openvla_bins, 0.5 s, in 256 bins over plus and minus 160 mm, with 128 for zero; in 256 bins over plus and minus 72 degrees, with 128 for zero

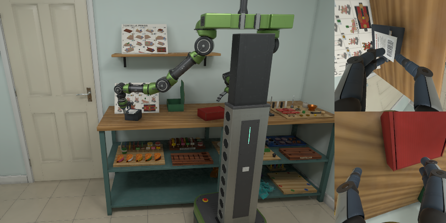R 524 -87 2106, -34 93 14, -87 -26 -41, 126, tips 0 -73 146, 12 72 147, -12 72 147. L -321 -14 1888, 18 42 89, -15 91 -40, 22, tips 0 20 146, 12 -19 147, -12 -19 147. Base. Camera 1542, -1 -95 -30

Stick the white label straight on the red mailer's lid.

127 128 128 128 128 128 255 128 128 128 128 128 128 128 128 128 133 139 153 136 129 127 44 128 128 128 128 128 128 128 128 128 128 128 128
